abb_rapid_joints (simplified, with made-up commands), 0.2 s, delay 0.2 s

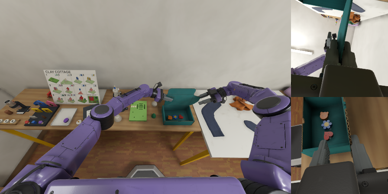R joints 103 43 16 46 51 -104 -95, 561 -400 964, 2 80 -60, 100 -2 0, 40. L joints 73 -6 81 32 1 -60 98, 583 -195 958, -9 -94 -34, 100 -10 0, 9. Torso joints 808. Base. Head -1 50. Camera 128 -3 1520, 65 -1 -76, -1 -100 0
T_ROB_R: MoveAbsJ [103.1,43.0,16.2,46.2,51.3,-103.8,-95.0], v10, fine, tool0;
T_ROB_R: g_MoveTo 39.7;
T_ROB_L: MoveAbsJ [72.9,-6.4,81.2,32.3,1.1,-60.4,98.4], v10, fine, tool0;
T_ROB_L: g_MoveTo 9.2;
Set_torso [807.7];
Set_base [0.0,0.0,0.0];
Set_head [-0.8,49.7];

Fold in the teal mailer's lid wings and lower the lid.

T_ROB_R: MoveAbsJ [122.6,44.0,3.0,71.8,38.5,-83.2,-105.2], v600, fine, tool0;
T_ROB_L: MoveAbsJ [72.8,-6.6,81.2,31.9,1.1,-60.6,98.5], v10, fine, tool0;
T_ROB_L: g_MoveTo 0.1;
Set_base [-0.1,0.0,0.0];
